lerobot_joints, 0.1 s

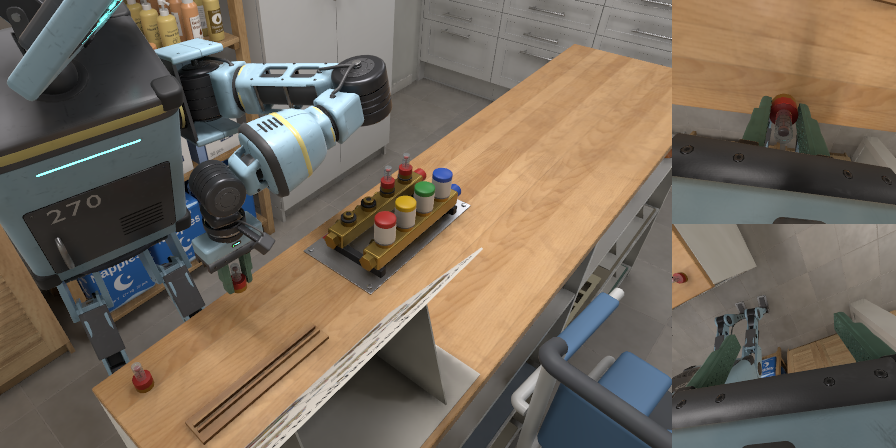R joints 40 133 5 117 -42 91 -157, 307 -394 345, 0 0 -100, 0 -100 0, 110. L joints 124 38 -105 132 -88 78 99, 347 133 75, 0 0 -100, 11 -99 0, 29. Torso joints 440. Base. Camera 989 -93 763, -62 43 -65, 59 80 -3
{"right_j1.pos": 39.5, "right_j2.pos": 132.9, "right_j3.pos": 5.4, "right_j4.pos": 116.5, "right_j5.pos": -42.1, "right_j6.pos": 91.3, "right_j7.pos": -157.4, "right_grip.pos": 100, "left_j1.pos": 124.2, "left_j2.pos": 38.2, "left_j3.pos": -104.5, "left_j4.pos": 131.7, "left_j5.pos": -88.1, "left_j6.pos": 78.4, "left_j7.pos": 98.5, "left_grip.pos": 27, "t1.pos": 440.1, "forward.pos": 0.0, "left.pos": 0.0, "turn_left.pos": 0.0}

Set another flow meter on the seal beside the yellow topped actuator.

{"right_j1.pos": 39.2, "right_j2.pos": 132.9, "right_j3.pos": 5.3, "right_j4.pos": 116.8, "right_j5.pos": -42.3, "right_j6.pos": 91.1, "right_j7.pos": -157.3, "right_grip.pos": 100, "left_j1.pos": 126.6, "left_j2.pos": 46.1, "left_j3.pos": -106.2, "left_j4.pos": 134.9, "left_j5.pos": -87.2, "left_j6.pos": 79.2, "left_j7.pos": 103.2, "left_grip.pos": 0, "t1.pos": 441.7, "forward.pos": -0.1, "left.pos": 0.0, "turn_left.pos": 0.0}
